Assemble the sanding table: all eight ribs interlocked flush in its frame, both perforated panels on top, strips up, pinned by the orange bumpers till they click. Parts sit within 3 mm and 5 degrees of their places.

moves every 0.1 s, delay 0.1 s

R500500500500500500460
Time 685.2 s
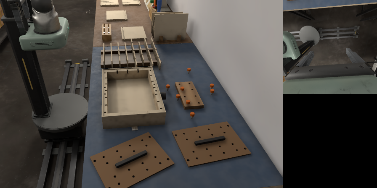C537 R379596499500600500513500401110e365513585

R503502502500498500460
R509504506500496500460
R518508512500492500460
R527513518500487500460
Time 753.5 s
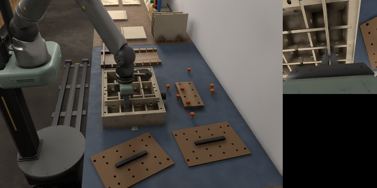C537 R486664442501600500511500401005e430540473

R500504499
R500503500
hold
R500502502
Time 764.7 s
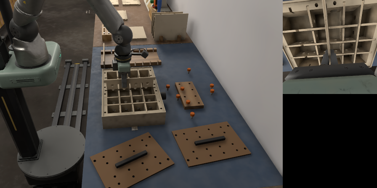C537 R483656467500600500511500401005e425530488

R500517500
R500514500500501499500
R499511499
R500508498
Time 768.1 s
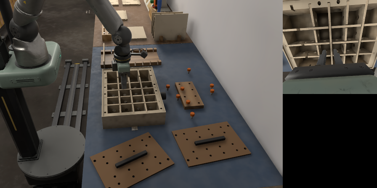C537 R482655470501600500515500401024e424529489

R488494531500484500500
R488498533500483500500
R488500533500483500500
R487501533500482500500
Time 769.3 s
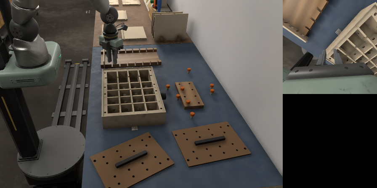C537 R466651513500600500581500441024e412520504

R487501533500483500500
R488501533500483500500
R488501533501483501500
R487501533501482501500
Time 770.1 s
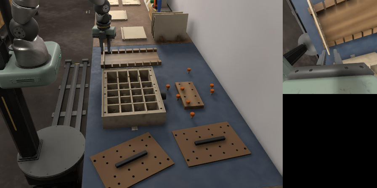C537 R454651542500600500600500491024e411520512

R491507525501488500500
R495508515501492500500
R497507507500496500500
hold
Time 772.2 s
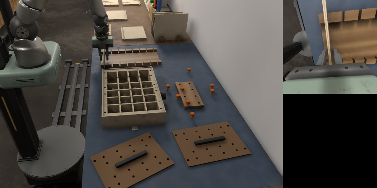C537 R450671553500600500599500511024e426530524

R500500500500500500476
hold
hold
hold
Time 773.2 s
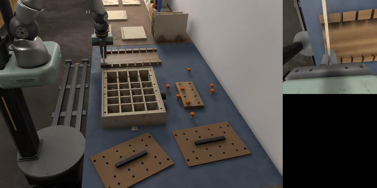C537 R450666553500600500599500511005e424528522

R503462494500505500500
R505467489500509501500
R508478483500512501500
R511489478500516500500
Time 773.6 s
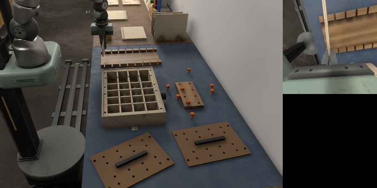C537 R452650549500600500600500501005e411520515

R512496476500518500500
R512499476500518500500
R512501476500517500500
R512501476500518500500
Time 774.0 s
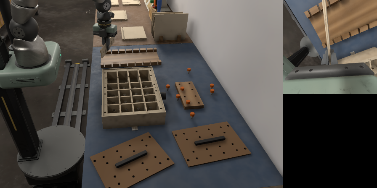C537 R457648539500600500597500474005e409519511

R512500476500518500500
R512500476500518500500
R512501475499518500500
R512501476499517500500
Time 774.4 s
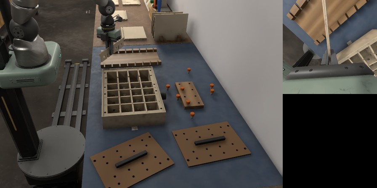C537 R463649528500600500586500448005e410519508

R512501476500517499500
R512500476500518499500
R511500476500518500500
R512501476500518500500
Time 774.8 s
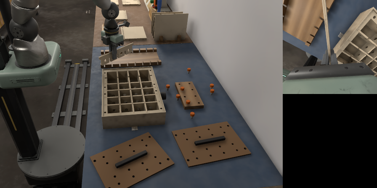C537 R468649517500600500568500427005e412520506

R512501476500518500500
R512500476500518500500
R512500476500517500500
R511501476500517500500
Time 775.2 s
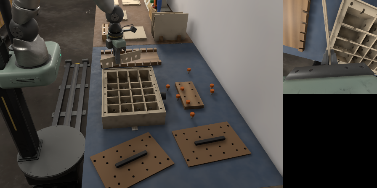C537 R473649506500600500545500411005e414521503

R512502476500518499500
R512503477499518499500
R510507480499515500500
R508510485500511500500
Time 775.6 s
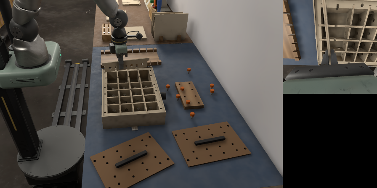C537 R478651496500600500520500402005e418523500

R505510490500507500500
R502508495500504500500
hold
R500501500
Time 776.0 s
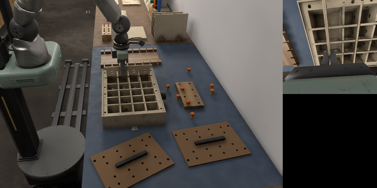C537 R480655492500600500510500401005e422526499

R500500500
hold
hold
R500507500
R500513500
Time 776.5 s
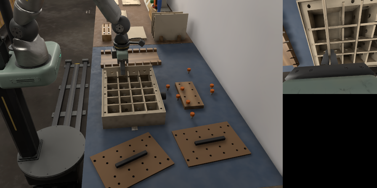C537 R480655492500600500511500401005e422526499

R500516500
R500517501
R500515500
R500511500
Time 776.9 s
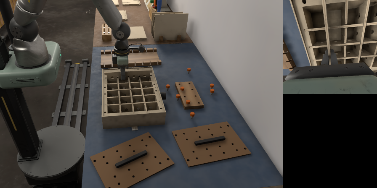C537 R480662492500600500511500401005e427529498

R500507499
R500506499
R500505499
R500503499
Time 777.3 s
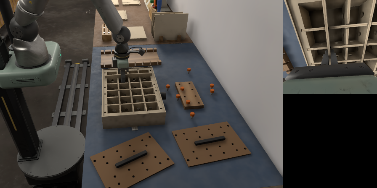C537 R480666492500600500511500401005e430532497

R500502500
R500502501
R500502502
R499502503
hold
R500502501
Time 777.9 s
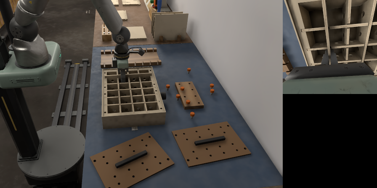C537 R480666492501600500511500401005e430532498

R500503501
R500504500
hold
R500501500
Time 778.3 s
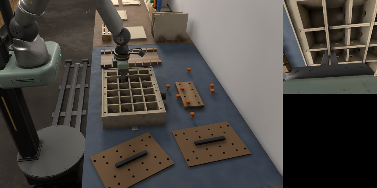C537 R480667492500600500511500401005e431532497

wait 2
R500503500
R500506500
R500505500
R500503500500500500519
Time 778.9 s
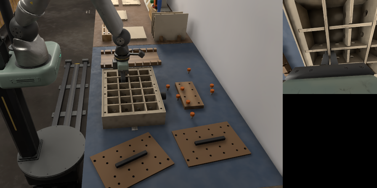C537 R480669492500600500511500401005e432533497

hold
hold
hold
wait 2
R500495499
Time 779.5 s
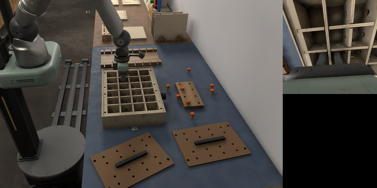C537 R480670492500600500511500401024e433534497

R500488499
R500479500
R500473501
R500469500
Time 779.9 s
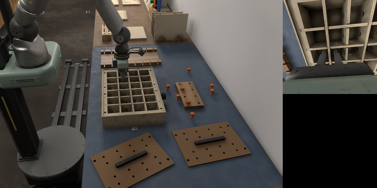C537 R480664492500600500511500401024e429531498

R500470500
R500478500
R500486500
R500493500
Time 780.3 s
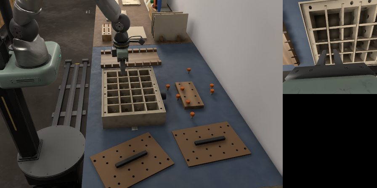C537 R480652492500600500511500401024e421525499

hold
hold
hold
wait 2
B500495500
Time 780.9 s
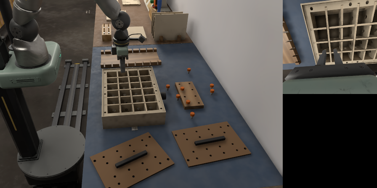C537 R480650492500600500511500401024e419524499

B500484500
B500472500
B499461500
B499453500
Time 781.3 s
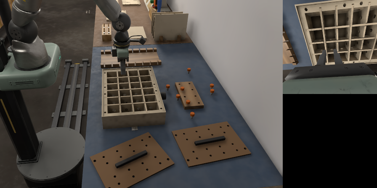C537 R481650486500600500511500401024e420525493

B499446500
B498440500
B499437500
B499435500
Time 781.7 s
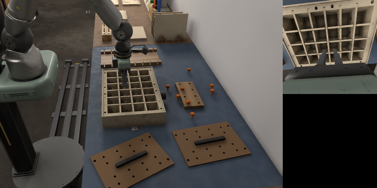C537 R483650463500600500511500401024e423525470

B498437500
B499440501
B499444501
B499451500
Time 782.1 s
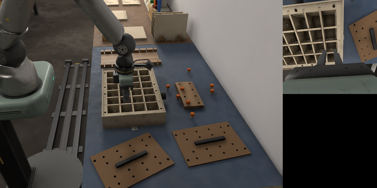C537 R486650434500600500511500401024e426524441

B499459500
B499470500
B500480500
B500491500
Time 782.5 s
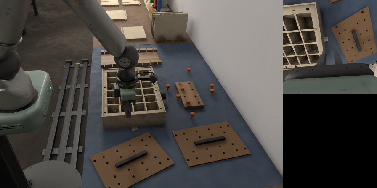C537 R488650416500600500511500401024e428525423

hold
hold
hold
hold
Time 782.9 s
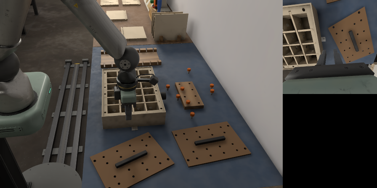C537 R489650414500600500511500401024e428525421

hold
R501501494500498500510
R502503486500494500500
R503505474500490500500
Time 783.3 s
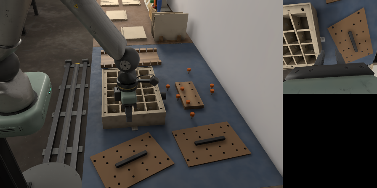C537 R489651412500600500513500401034e428525420

R504506465500487500500
R504507460500485500500
R504509459500484500500
R504512462500485500500
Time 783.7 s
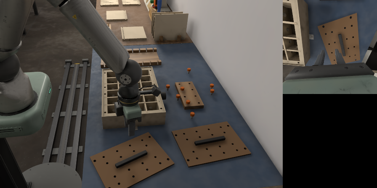C537 R491654396500600500534500406034e431528412

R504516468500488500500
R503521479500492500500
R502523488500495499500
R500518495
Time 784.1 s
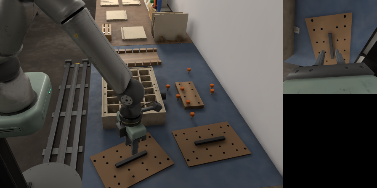C537 R492662384500600501549501413034e435534402

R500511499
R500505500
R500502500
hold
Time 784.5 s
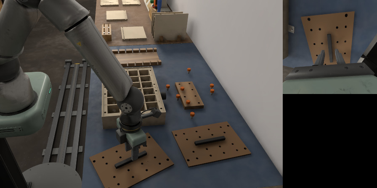C537 R492666383500600500550500413034e438537400

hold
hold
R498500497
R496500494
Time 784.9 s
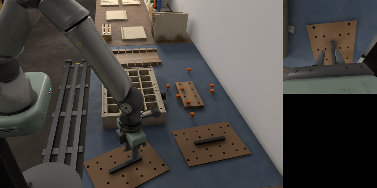C537 R492666383500600500550500413034e438537400

R493499490
R491499488
R491500489500500501500
R494501493
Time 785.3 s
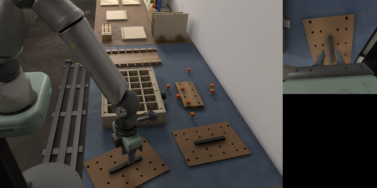C537 R489666379500600500549500413034e436536398

hold
hold
R500500500
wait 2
R500504500
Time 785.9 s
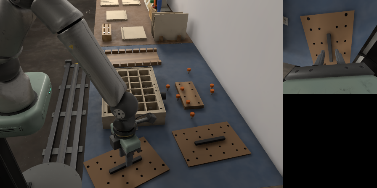C537 R487666377500600500550500413034e435536397

R500509499
R500514499
R500515500
R500511500
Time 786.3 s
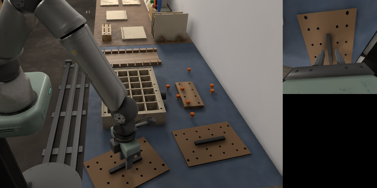C537 R487671377500600500550501413034e437538396

R500506500
R500502500
hold
R500500500499500500466
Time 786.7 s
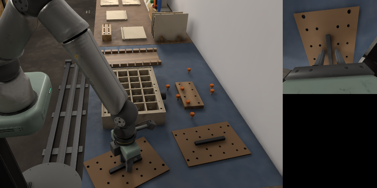C537 R487673377500600500550501413034e439540395

hold
hold
hold
hold
hold
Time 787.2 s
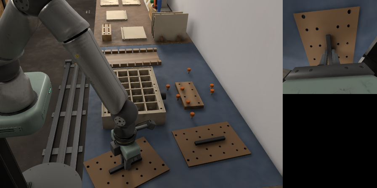C537 R487673377500600500550500413013e439540395

R500493500
R500485500
R500473500
R500463501
